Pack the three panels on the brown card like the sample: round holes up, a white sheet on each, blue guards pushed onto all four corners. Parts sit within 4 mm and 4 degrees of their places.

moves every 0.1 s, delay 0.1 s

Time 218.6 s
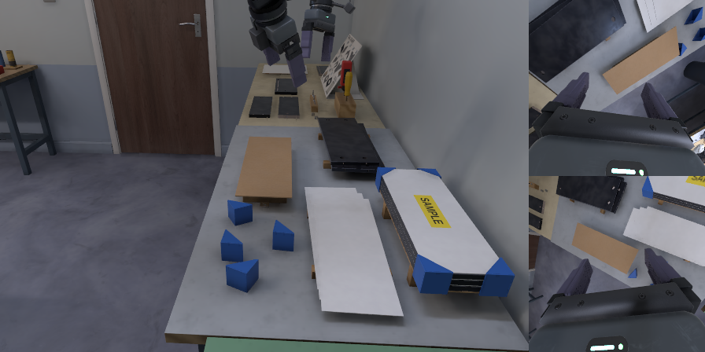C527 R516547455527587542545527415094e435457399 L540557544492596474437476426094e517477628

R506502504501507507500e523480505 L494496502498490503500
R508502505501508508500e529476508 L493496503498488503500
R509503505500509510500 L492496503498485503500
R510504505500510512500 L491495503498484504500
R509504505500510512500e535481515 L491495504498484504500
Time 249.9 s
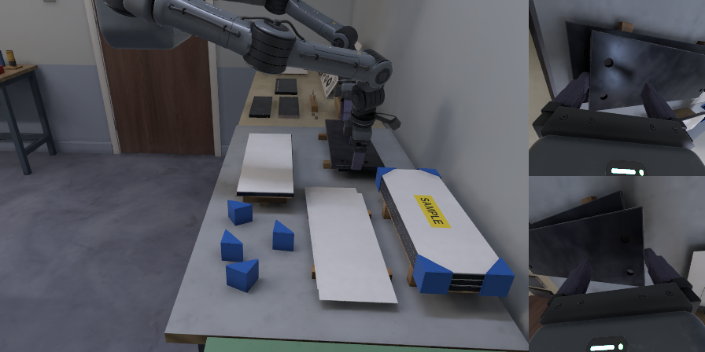C527 R571620511503594533491533406094e504534457 L578620589497594466493466406094e515517635

R472479494505499499500 L470480467
R469481492 L466482465
R469483491 L465483465495500500500
R468486491 L465485464
R466488489505498500500 L462488462
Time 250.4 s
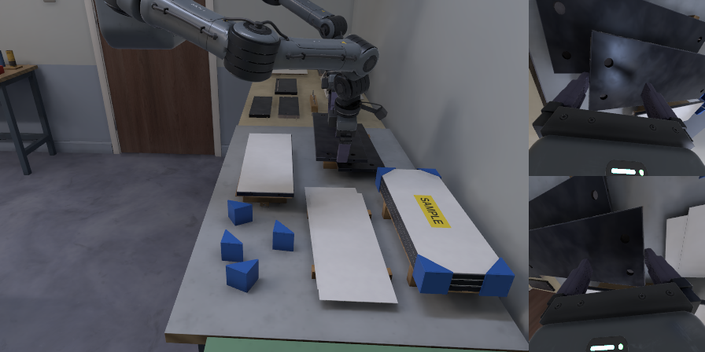C527 R555611501503594533491533406094e493534435 L561611578498594467493467406094e511512645

R463491487 L460490461494500501500e496500508
R462494487 L458493460
R461496487506499499500 L457495460
R461497486506498499500 L457497459494500500500
R461499486 L457498459
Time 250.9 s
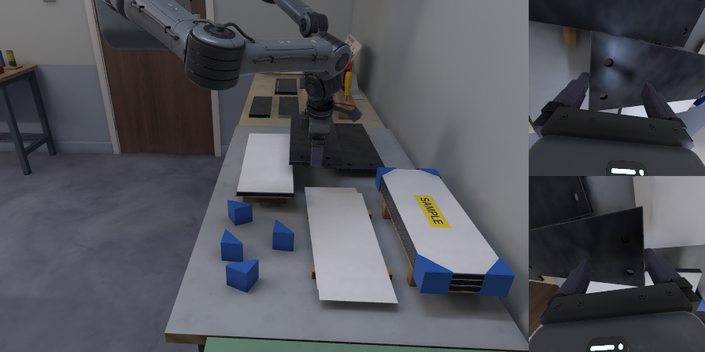C527 R534609487502594533492533406094e475532417 L539609564498594467494467406094e510513647

R461499487 L457498459494500500500
R461499487 L457498459e505508489
R461499486 L457497459494500501500
R462499488506498500500 L459497460
R468499492 L465497465
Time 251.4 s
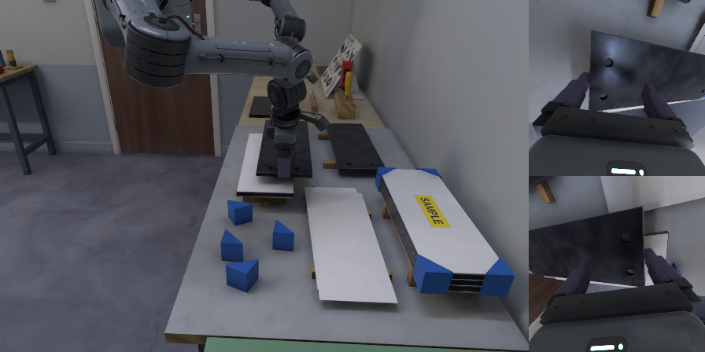C527 R512610472502595532493532406094e453526405 L517610550498594467495467406094e513517640

R476499498 L474496470494499500500
R488498505506499499500 L486496478
hold
hold
L500495487
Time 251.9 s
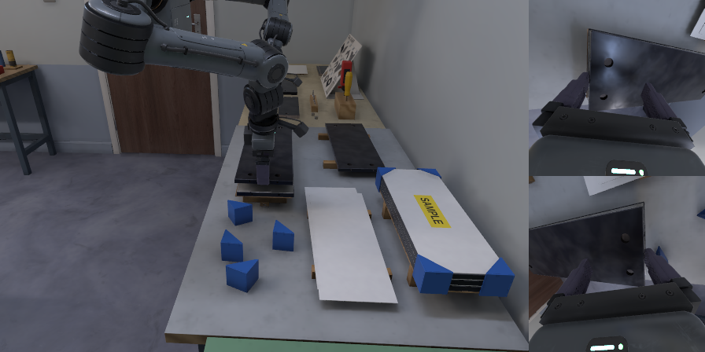C527 R503610466502595532494532406094e446522402 L508610544499595468495467406094e515519636

hold
L499496486
hold
hold
R501504514 L499502486
R501510514 L499508486
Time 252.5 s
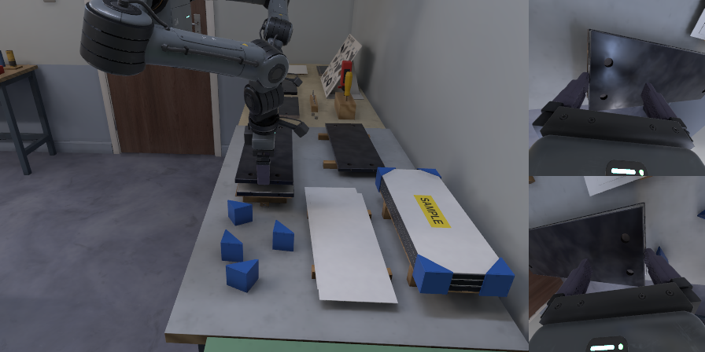C527 R504610466502595532494532406094e446522402 L508611544499595468495468406094e515519636

R501511514 L498509487
R501509513 L499506488
R501504508506499499500 L500501492
R500500502 L500498498
R500498497 L500497504
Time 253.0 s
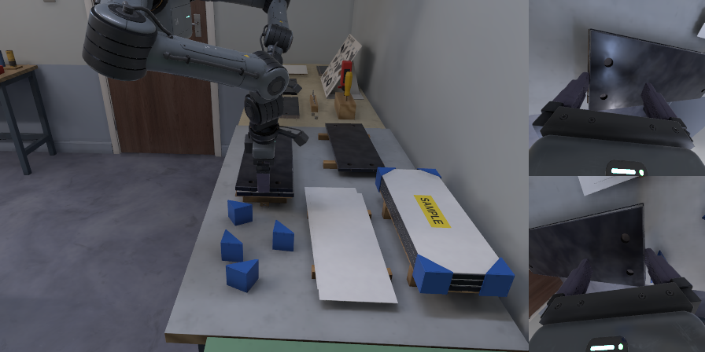C527 R504615466502594533495533406094e447524402 L507615544499594466495466406094e514522636

R500498493 L500498508
R500499493 L500499507
R499499497
hold
L500500500
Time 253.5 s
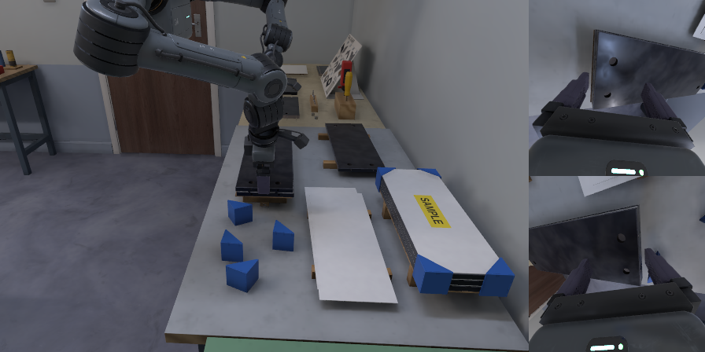C527 R503615464502593537495537407094e444522402 L507615546499593463496463407094e512522641

hold
hold
hold
R500489498 L500490502e501490502
R501479494501501500492 L499479503
R504481484503506497500 L496472500
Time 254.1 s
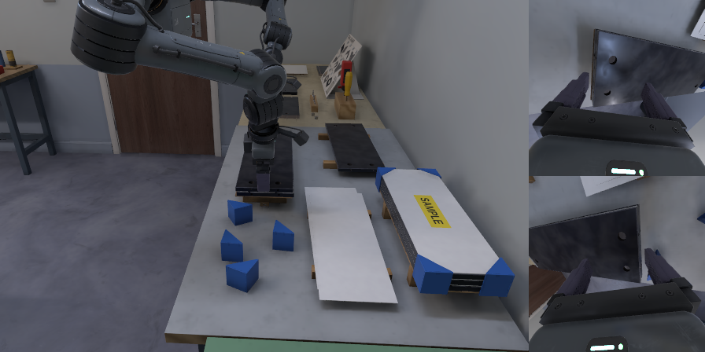C527 R504610463502593538495538408094e442520401 L507610547499593462496462408094e512519643

R508489475505512495500 L491471495
R508496471507514494500 L486472490
R509501470507515493500 L484474488
R510503470507515492500 L486478488
R510503469507515492500 L489483491
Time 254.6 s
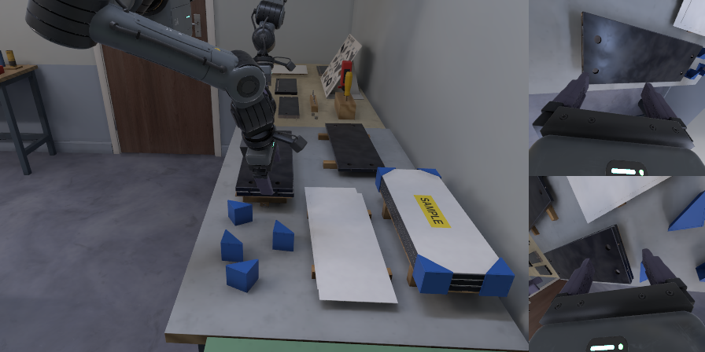C527 R508608447524586545477550416086e429510399 L500595542499593462496462407094e514511639

R510502469507515493500 L494491495
R509502469507516493500 L498498498
R509503469507516492500
R509503469507515492500
R510502469507515493500
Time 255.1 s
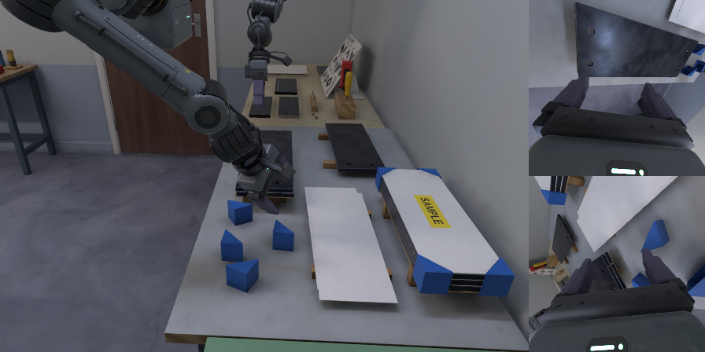C527 R513609430549575545463565433086e423505399 L499593541499593462496462407094e515510637

R510502469507515493500
R509502469507515493500
R509502468507516492500
R510502468507516492500
R509502468507515493500
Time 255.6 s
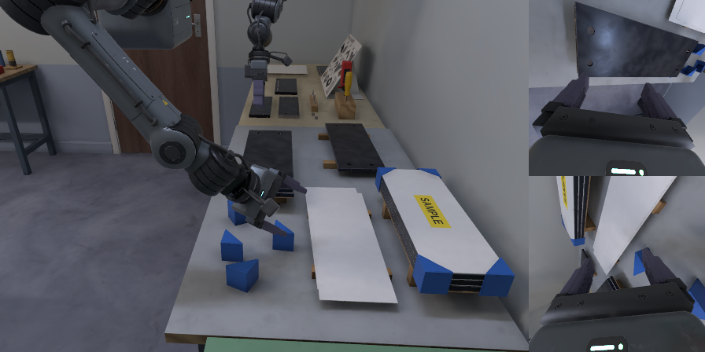C527 R519610412570561537456578455086e423507399 L499593541499593462496462407094e515510637

R509502468507515493500
R509502468507515493500
R509502467507515492500
R509502467506516492500
R508502467506516493500
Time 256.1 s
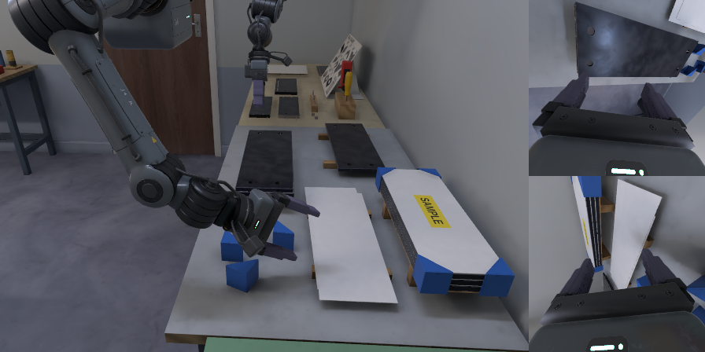C527 R523611394586546522458589479086e428515399 L499593541499593462496462407094e515510637

R508502467507515493500
R508502469507514493500
R506502473505513494500
R503501484503508497500
hold
